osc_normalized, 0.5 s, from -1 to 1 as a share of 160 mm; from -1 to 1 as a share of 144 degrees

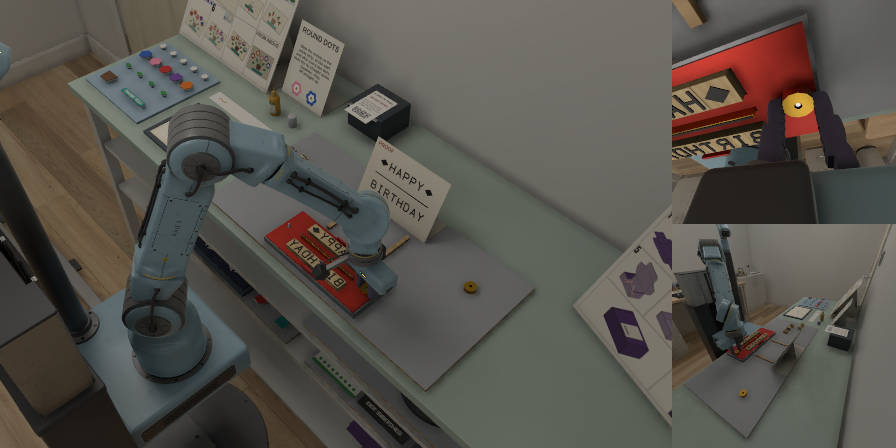R 387 -239 46, 0 -1 -100, -10 -100 1, 24. Camera -190 -774 1087, 46 49 -74, 73 -68 0

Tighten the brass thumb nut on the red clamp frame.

[0.062, -0.034, -0.001, 0.000, -0.005, -0.403, 0.56]
